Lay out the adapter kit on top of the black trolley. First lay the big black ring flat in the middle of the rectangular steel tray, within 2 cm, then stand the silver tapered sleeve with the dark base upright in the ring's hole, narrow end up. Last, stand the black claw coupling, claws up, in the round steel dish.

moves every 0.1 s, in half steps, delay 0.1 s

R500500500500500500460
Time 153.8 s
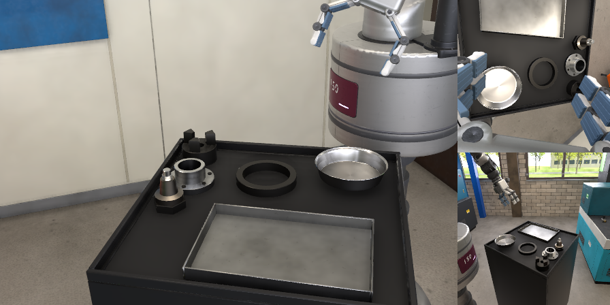C527 R548575484458589482415468541120e590467559

R493510507499506496460
R481526516498514492460
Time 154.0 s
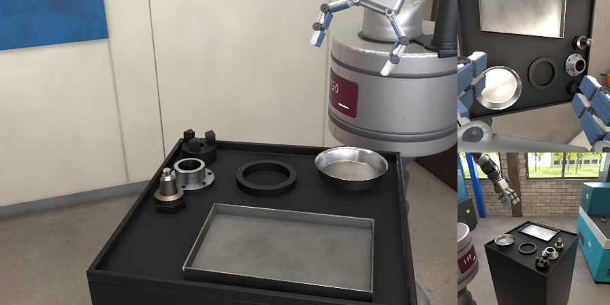C527 R548575484458589482415468541120e590467559

R465544529498522488460
R454558538497528484460
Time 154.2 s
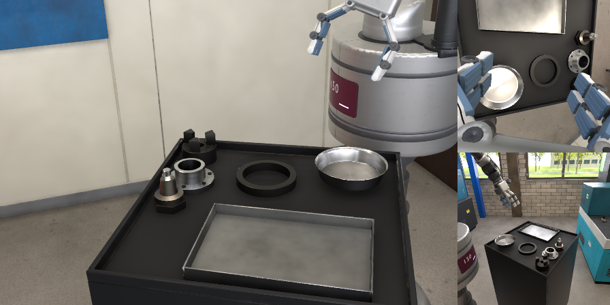C527 R546578486460590484416472547105e589467558

R448566545496532480460
R446568545496534480460
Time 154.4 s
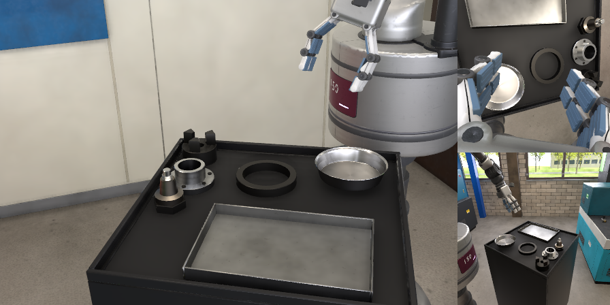C527 R542583490463592486419476553091e586468556

R446570545496534482463
R446574547499534484500
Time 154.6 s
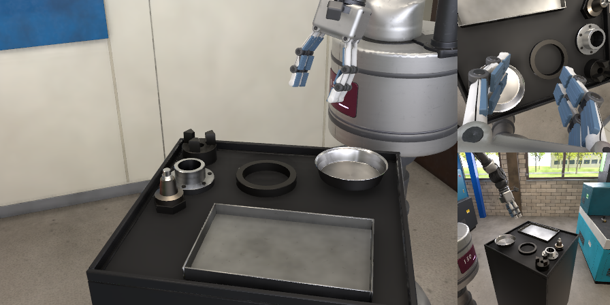C527 R535591495470595489426484565067e581470553

R448572545499534484500
R448572545499534484500
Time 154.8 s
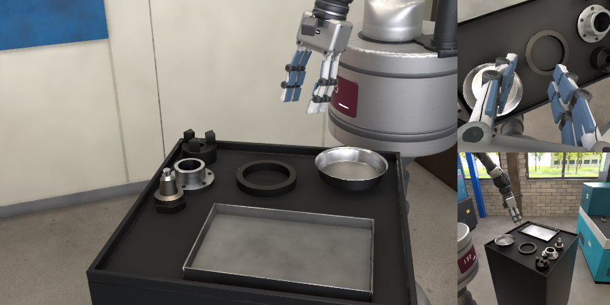C527 R530599500474596492433488574049e575473550

R448572545499534484500
R449574543499534484500
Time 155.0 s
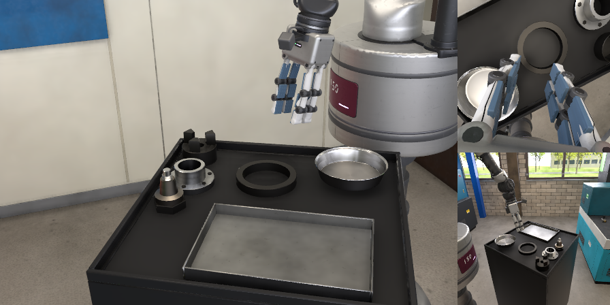C527 R525607505480598495442492581044e568476547

R451572540499534484500
R455572540501534484500
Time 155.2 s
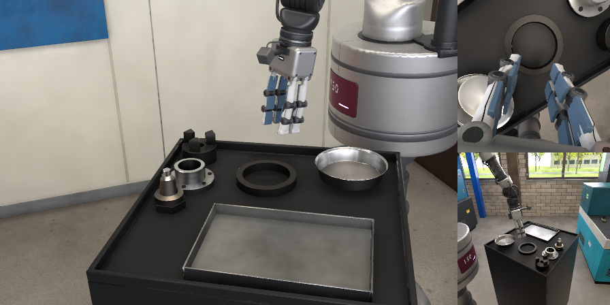C527 R521612508484599496450495586044e561480545

R460570535501534485500
R465570529501534485500
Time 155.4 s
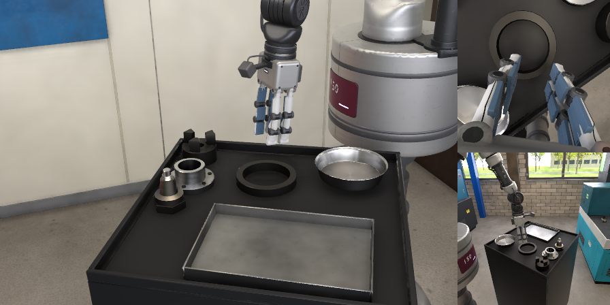C527 R515621513491600498463498593044e553486543

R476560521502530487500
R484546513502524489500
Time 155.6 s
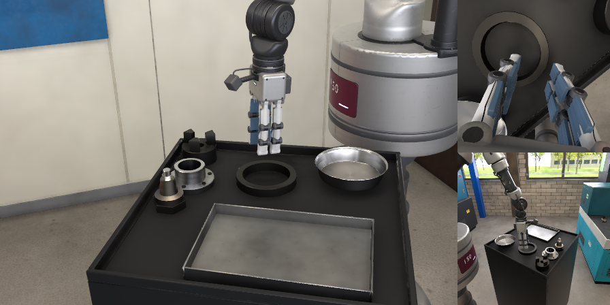C527 R512628516496600499474500597044e546491542

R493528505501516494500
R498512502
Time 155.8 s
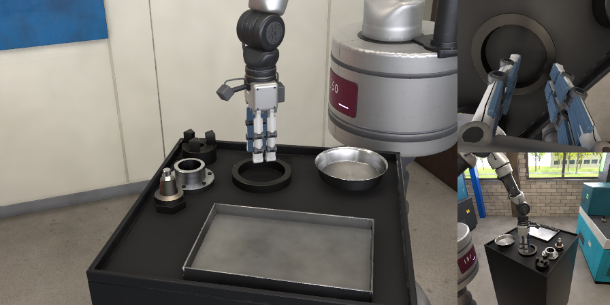C527 R510633517499600500482500598044e542496542

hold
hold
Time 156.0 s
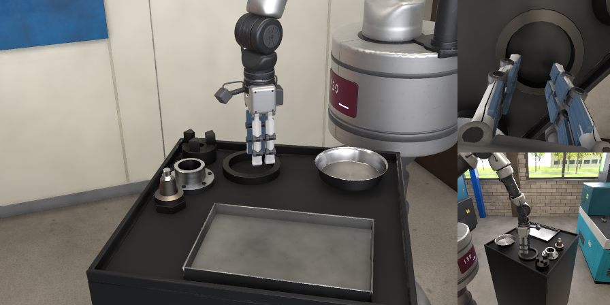C527 R510634517500600500484500599044e541497541

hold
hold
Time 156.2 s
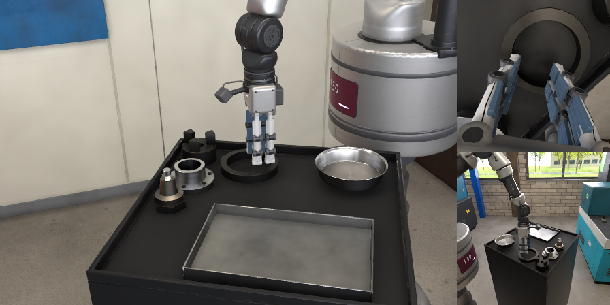C527 R510634517500600500484500599044e541497541

R499500496
R493498477501502504500
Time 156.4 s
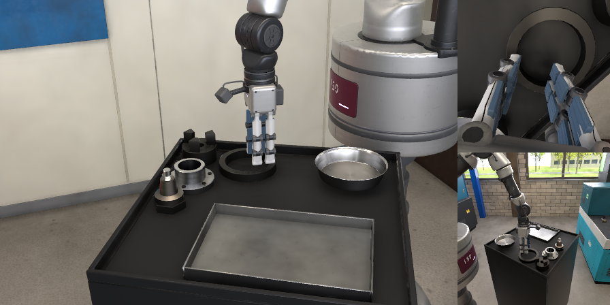C527 R510634517500600500484500599044e541497541

R489500453499504506500
R484504438499506506500
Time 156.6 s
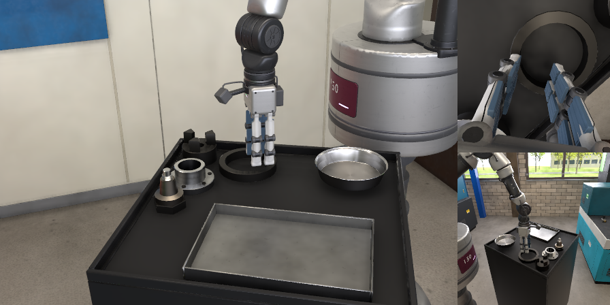C527 R510633516499600500484500599044e541498541

R486514442499506506500
R488526462499504504500
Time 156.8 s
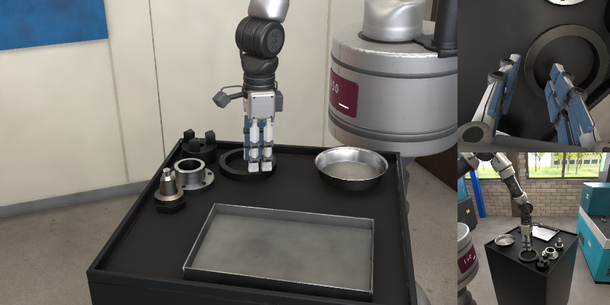C527 R508634508496600500487500599044e542499538

R494534481
R497532495
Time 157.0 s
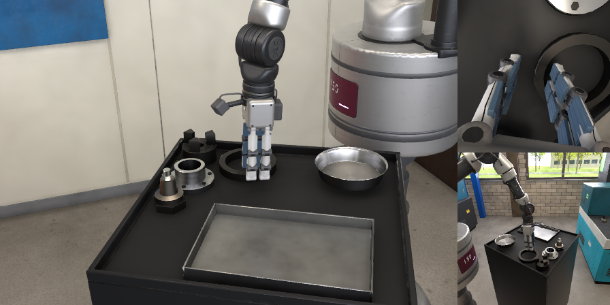C527 R507636505495600500488500599044e542502535

R497534495498500502460
R498534492496502503460
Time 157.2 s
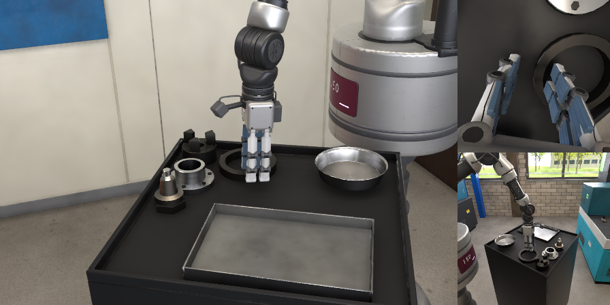C527 R507637505495600501488498599046e541504534

R500530490496502503460
R501516496496500501460
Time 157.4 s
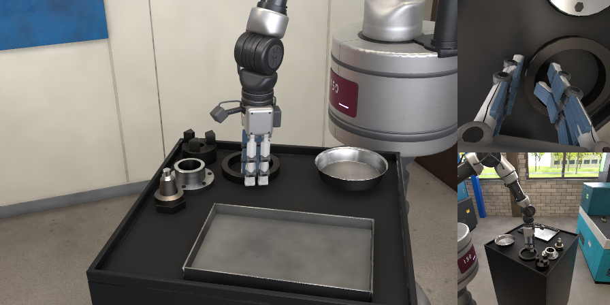C527 R506640504495600501488499599032e541506533

hold
hold
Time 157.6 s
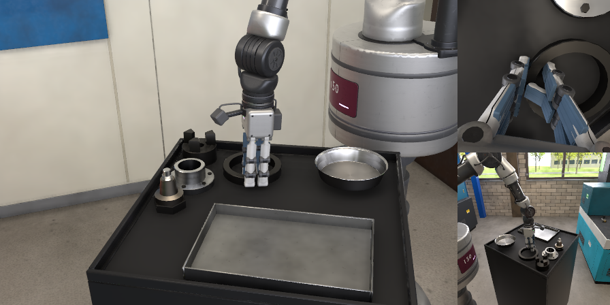C527 R507641503495600500488500599021e540506533

R499506504
hold
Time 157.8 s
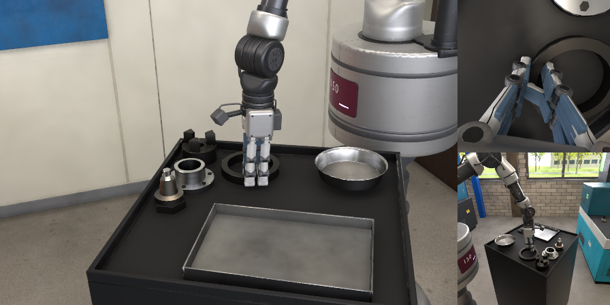C527 R507641503495600499488500599017e540507533

hold
hold
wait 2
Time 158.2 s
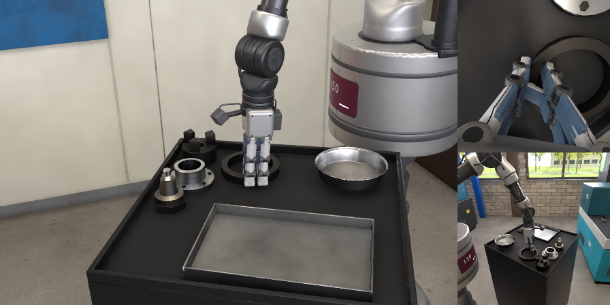C527 R507641503495600499489500599017e540506533

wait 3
R498502502500498502520
R498498502
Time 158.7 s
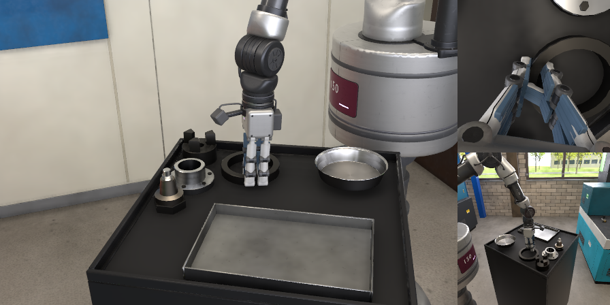C527 R507641503495600499489500599017e540506533

R498488502
R500476500
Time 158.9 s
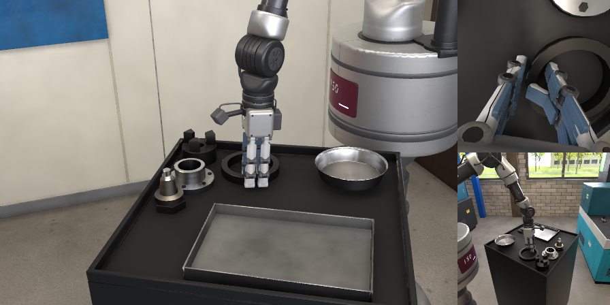C527 R506641503494600499488500599029e540506533

R500468498
R499466496
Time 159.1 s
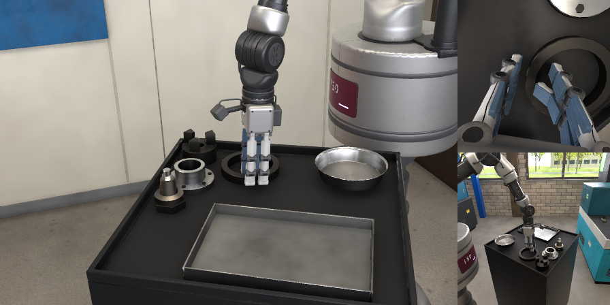C527 R506638504494600499488500599041e541505534

R499472496
R499480496
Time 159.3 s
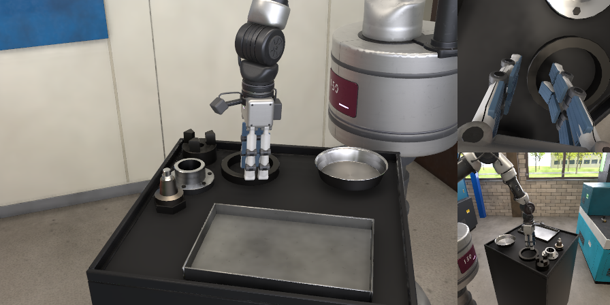C527 R506635503494600499488500599043e542502534

hold
hold
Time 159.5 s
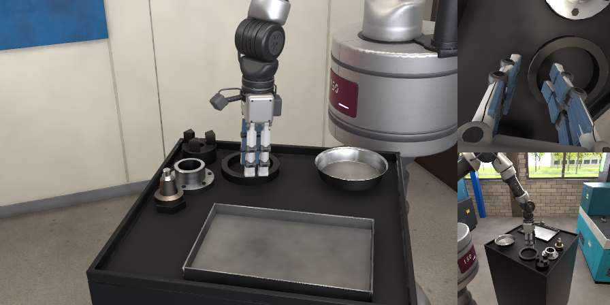C527 R506633503494600499488500599044e543501535

R500500500
hold
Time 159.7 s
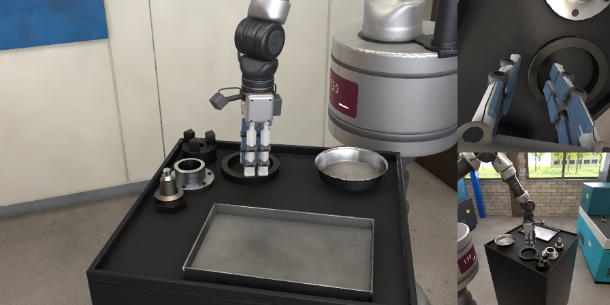C527 R506633503494600499488500599044e543501535

hold
R501516504
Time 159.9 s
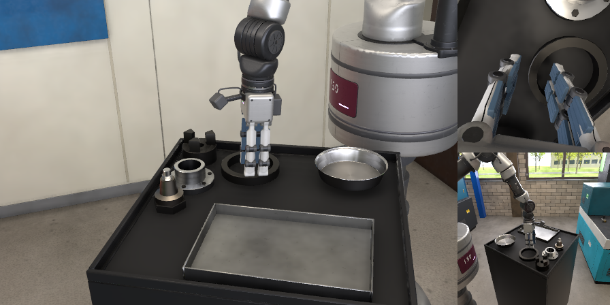C527 R506633503494600499488500599044e543501535

R499530506
R499538504
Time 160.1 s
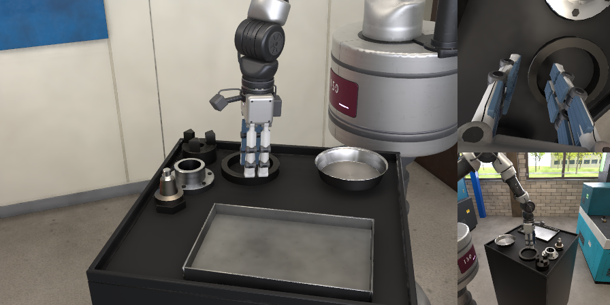C527 R506633503494600499488500599044e543501535

R498532500
R500526500
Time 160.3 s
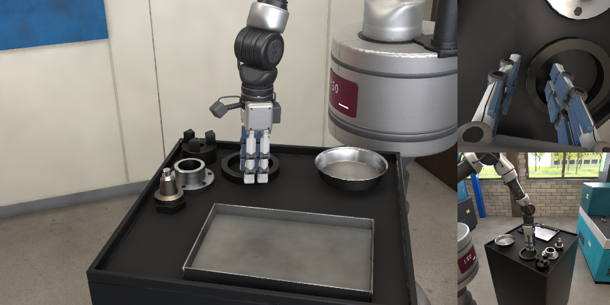C527 R506638503494600499488500599044e541504534

R498518498500500500460
R498510498500500500460
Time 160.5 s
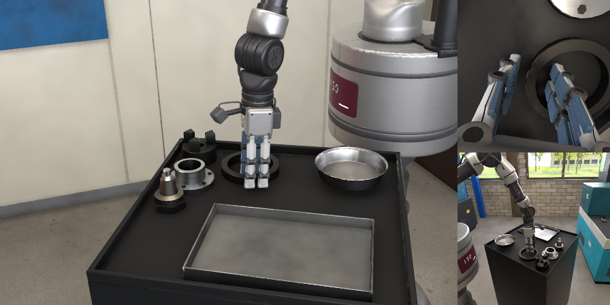C527 R506641503494600499488500599044e540506533

R500506500500500500460
R500502502500500500460
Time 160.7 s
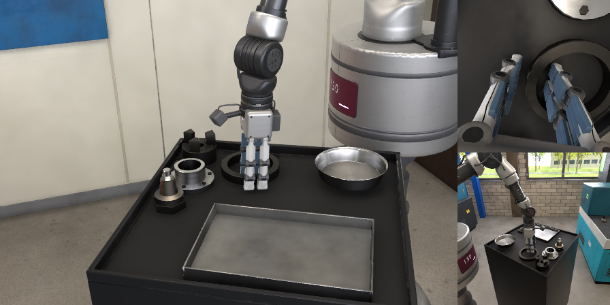C527 R506641503494600499488500599037e540507533

hold
R500502500
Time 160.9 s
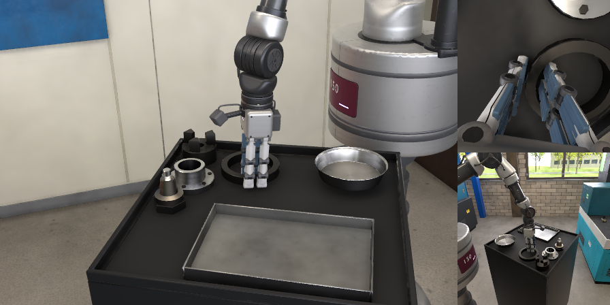C527 R506641503494600499488500599025e540507533

hold
hold
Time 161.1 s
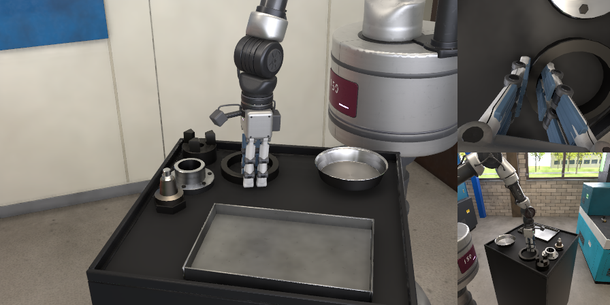C527 R506642503495600499488500599018e540507533

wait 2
R500498500
R500494498
R500482498
